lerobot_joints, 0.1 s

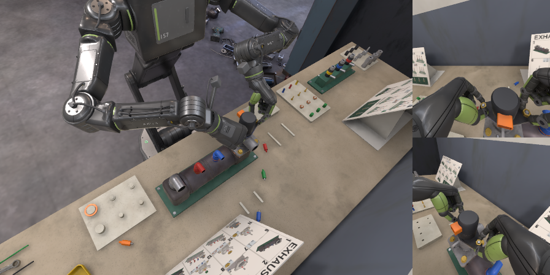R joints 71 38 -67 95 83 -58 30, 523 -43 213, -23 38 -90, 86 51 0, 3, tips 15 34 125, 15 61 126, 6 43 74, -10 40 66, -21 39 59. L joints 69 31 -70 116 33 -94 111, 520 58 214, 23 -38 -90, -86 -51 -1, 3, tips 15 -34 125, 16 -61 126, 6 -43 74, -10 -40 66, -21 -39 59. Torso joints 444. Base. Camera 769 -378 821, -40 35 -85, 58 81 6
{"right_j1.pos": 71.3, "right_j2.pos": 37.7, "right_j3.pos": -66.9, "right_j4.pos": 94.9, "right_j5.pos": 82.8, "right_j6.pos": -58.3, "right_j7.pos": 29.8, "right_grip.pos": 3, "right_thumb_x.pos": 14.7, "right_thumb_y.pos": 34.1, "right_thumb_z.pos": 124.8, "right_index_x.pos": 15.4, "right_index_y.pos": 60.7, "right_index_z.pos": 126.0, "right_middle_x.pos": 5.9, "right_middle_y.pos": 43.2, "right_middle_z.pos": 74.4, "right_ring_x.pos": -9.5, "right_ring_y.pos": 39.9, "right_ring_z.pos": 65.8, "right_little_x.pos": -21.0, "right_little_y.pos": 39.0, "right_little_z.pos": 59.5, "left_j1.pos": 69.1, "left_j2.pos": 31.0, "left_j3.pos": -69.8, "left_j4.pos": 115.8, "left_j5.pos": 33.4, "left_j6.pos": -94.4, "left_j7.pos": 111.2, "left_grip.pos": 3, "left_thumb_x.pos": 15.5, "left_thumb_y.pos": -34.0, "left_thumb_z.pos": 124.6, "left_index_x.pos": 15.6, "left_index_y.pos": -60.5, "left_index_z.pos": 125.9, "left_middle_x.pos": 5.9, "left_middle_y.pos": -43.0, "left_middle_z.pos": 74.1, "left_ring_x.pos": -10.3, "left_ring_y.pos": -39.8, "left_ring_z.pos": 65.8, "left_little_x.pos": -21.4, "left_little_y.pos": -39.1, "left_little_z.pos": 59.5, "t1.pos": 444.1, "forward.pos": 0.0, "left.pos": 0.0, "turn_left.pos": 0.0}

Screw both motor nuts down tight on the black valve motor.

{"right_j1.pos": 71.2, "right_j2.pos": 37.8, "right_j3.pos": -66.9, "right_j4.pos": 95.2, "right_j5.pos": 82.5, "right_j6.pos": -58.3, "right_j7.pos": 30.1, "right_grip.pos": 0, "right_thumb_x.pos": 15.7, "right_thumb_y.pos": 40.7, "right_thumb_z.pos": 122.8, "right_index_x.pos": 16.4, "right_index_y.pos": 54.2, "right_index_z.pos": 123.9, "right_middle_x.pos": 5.9, "right_middle_y.pos": 43.1, "right_middle_z.pos": 71.4, "right_ring_x.pos": -9.5, "right_ring_y.pos": 39.9, "right_ring_z.pos": 62.8, "right_little_x.pos": -21.0, "right_little_y.pos": 39.0, "right_little_z.pos": 57.5, "left_j1.pos": 69.2, "left_j2.pos": 31.0, "left_j3.pos": -69.8, "left_j4.pos": 115.8, "left_j5.pos": 33.6, "left_j6.pos": -94.4, "left_j7.pos": 111.0, "left_grip.pos": 0, "left_thumb_x.pos": 15.4, "left_thumb_y.pos": -40.9, "left_thumb_z.pos": 122.6, "left_index_x.pos": 16.6, "left_index_y.pos": -52.7, "left_index_z.pos": 123.8, "left_middle_x.pos": 5.9, "left_middle_y.pos": -43.0, "left_middle_z.pos": 71.1, "left_ring_x.pos": -10.3, "left_ring_y.pos": -39.8, "left_ring_z.pos": 62.8, "left_little_x.pos": -21.2, "left_little_y.pos": -39.1, "left_little_z.pos": 56.5, "t1.pos": 444.1, "forward.pos": 0.0, "left.pos": 0.0, "turn_left.pos": 0.0}
